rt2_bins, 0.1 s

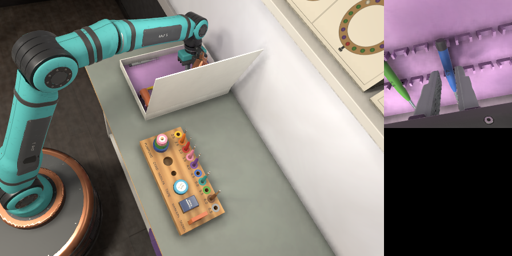R 851 -48 826, -6 -25 -97, 97 -24 0, 20. Camera 230 -516 1743, 43 25 -87, 74 -64 18

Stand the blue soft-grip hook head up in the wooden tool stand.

0 128 128 125 128 128 128 209
